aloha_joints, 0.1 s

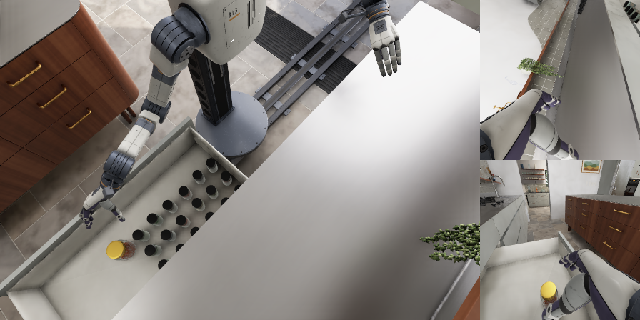R joints -17 19 67 113 -4 -75 82, 191 -752 858, 46 -41 -79, -59 -80 8, 92, tips 15 -7 124, 21 100 126, 4 101 125, -13 100 121, -28 100 105. L joints 71 81 -78 127 52 -23 0, 539 250 993, 64 0 -76, -44 82 -37, 95, tips 15 8 124, 21 -100 126, 3 -103 125, -12 -102 121, -27 -100 105. Torso joints 651. Camera 623 -508 1750, -26 23 -94, 73 68 -4
[1.243, 1.417, -1.358, 2.213, 0.905, -0.405, 0.003, 0.99, 0.015, 0.008, 0.124, 0.021, -0.100, 0.126, 0.003, -0.103, 0.125, -0.012, -0.102, 0.121, -0.027, -0.100, 0.105, -0.300, 0.327, 1.169, 1.969, -0.067, -1.301, 1.425, 0.96, 0.015, -0.007, 0.124, 0.021, 0.100, 0.126, 0.004, 0.101, 0.125, -0.013, 0.100, 0.121, -0.028, 0.100, 0.105, 0.651]

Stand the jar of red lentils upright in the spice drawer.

[1.243, 1.417, -1.358, 2.213, 0.905, -0.405, 0.003, 0.99, 0.016, 0.009, 0.124, 0.020, -0.103, 0.125, 0.004, -0.103, 0.125, -0.012, -0.102, 0.121, -0.028, -0.102, 0.104, -0.300, 0.327, 1.170, 1.964, -0.065, -1.295, 1.424, 0.97, 0.015, -0.007, 0.125, 0.021, 0.101, 0.126, 0.004, 0.101, 0.126, -0.013, 0.101, 0.121, -0.028, 0.100, 0.105, 0.651]
